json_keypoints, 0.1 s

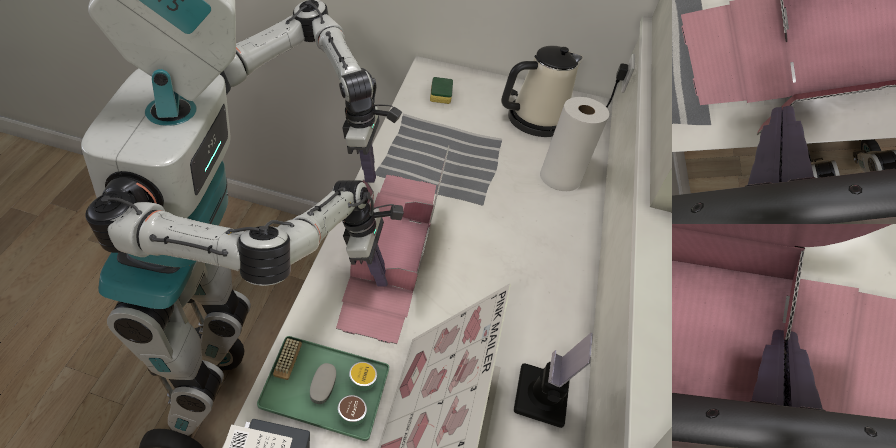R 538 -28 18, 35 -1 -94, -5 -100 0, 2. L 459 216 106, 20 -1 -98, -6 -100 0, 0. Base. Camera 586 -985 1179, -12 68 -72, 98 21 4
{"right": {"points": [495.6, -26.2, 130.6, 538.1, -16.6, 18.2, 537.1, -39.0, 18.1]}, "left": {"points": [435.3, 217.3, 223.8, 458.6, 206.3, 106.2, 459.7, 226.2, 106.2]}, "base": [0.0, 0.0, 0.000]}

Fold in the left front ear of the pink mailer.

{"right": {"points": [497.2, -25.4, 116.2, 538.2, -17.5, 3.2, 537.2, -37.4, 3.2]}, "left": {"points": [407.5, 226.6, 195.4, 429.7, 214.3, 77.6, 431.0, 236.4, 77.6]}}
